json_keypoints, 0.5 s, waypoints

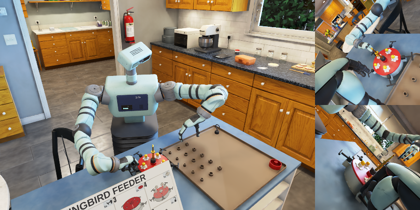R 579 3 41, -19 37 -91, -41 81 42, 0, tips 18 37 68, 14 40 105, 5 37 63. L 559 260 189, 0 0 -100, -26 96 0, 70, tips 13 2 105, 20 -81 106, 6 -81 105. Base. Camera 1341 47 752, -89 8 -45, 9 100 -1
{"right": {"points": [601.9, -42.2, 150.1, 583.1, -5.4, 37.0, 574.8, 10.8, 45.4], "thumb": [17.6, 37.2, 67.6], "index": [14.4, 40.2, 104.6], "middle": [4.9, 36.6, 62.9]}, "left": {"points": [559.0, 260.3, 309.3, 547.3, 303.3, 189.2, 571.0, 216.7, 189.5], "thumb": [12.9, 1.8, 104.9], "index": [20.0, -80.6, 105.6], "middle": [5.6, -80.5, 105.3]}, "base": [0.0, 0.0, 0.000]}

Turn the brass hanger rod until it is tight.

{"right": {"points": [601.9, -42.1, 150.0, 583.2, -5.3, 36.9, 574.9, 10.9, 45.3], "thumb": [18.2, 37.2, 67.2], "index": [13.9, 40.2, 104.3], "middle": [4.9, 36.6, 62.8]}, "left": {"points": [569.8, 395.3, 309.0, 535.5, 423.8, 188.9, 603.9, 365.4, 189.2], "thumb": [12.5, 2.3, 104.8], "index": [20.1, -81.0, 105.8], "middle": [5.5, -80.7, 105.3]}, "base": [0.2, 0.0, 0.000]}
